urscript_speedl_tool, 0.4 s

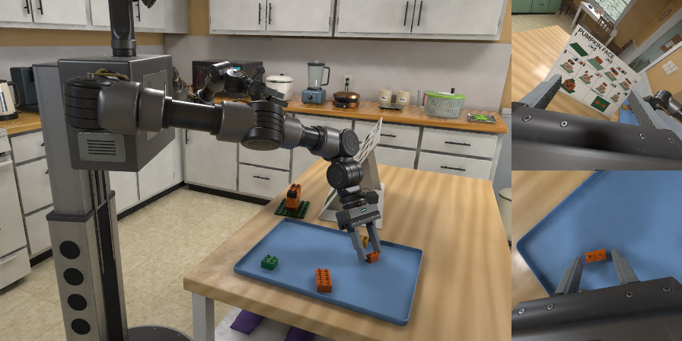R 304 512 887, 30 85 -43, -82 0 -57, 49. L 107 218 1471, 90 28 -34, -21 -40 -89, 110. Camera 537, 1 32 95, 100 -2 0

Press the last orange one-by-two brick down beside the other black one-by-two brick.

speedl(in_tool([-0.001, 0.002, 0.000, 0.00, 0.00, 0.00]), a=5) # right
rq_move(255) # right
speedl(in_tool([0.000, 0.000, 0.000, 0.00, 0.00, 0.00]), a=5) # left
rq_move(0) # left
